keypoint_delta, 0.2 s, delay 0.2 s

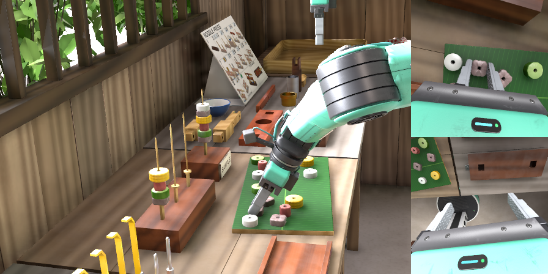R 298 299 1685, 0 100 0, 17 0 99, 110. L 77 578 1211, -48 87 13, 25 0 97, 30. Camera 608, -2 32 95, 100 6 0

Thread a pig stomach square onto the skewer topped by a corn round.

R500500500 L495466498500500495502500504
